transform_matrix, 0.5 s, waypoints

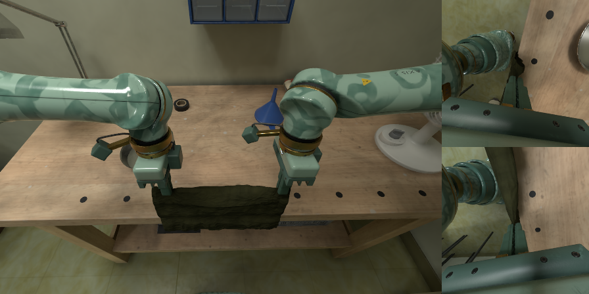R 343 -136 1004, -17 0 -99, 99 1 -17, 2. L 341 120 1003, -16 0 -99, 99 2 -16, 2. Base. Head 0 50. Camera 136 0 1390, 64 0 -77, 0 -100 0
right matrix: -0.011 0.985 -0.172 0.343 1.000 0.011 0.000 -0.136 0.002 -0.172 -0.985 1.004; gripper: 0.002
left matrix: -0.019 0.988 -0.156 0.341 1.000 0.019 -0.002 0.120 0.001 -0.156 -0.988 1.003; gripper: 0.002
base: 0.000 0.000 0.000
head: 0.001 0.873

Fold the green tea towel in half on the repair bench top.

right matrix: -0.010 0.964 -0.266 0.405 1.000 0.010 0.000 -0.138 0.003 -0.266 -0.964 0.961; gripper: 0.000
left matrix: -0.018 0.964 -0.264 0.403 1.000 0.017 -0.005 0.121 0.000 -0.264 -0.965 0.960; gripper: 0.000
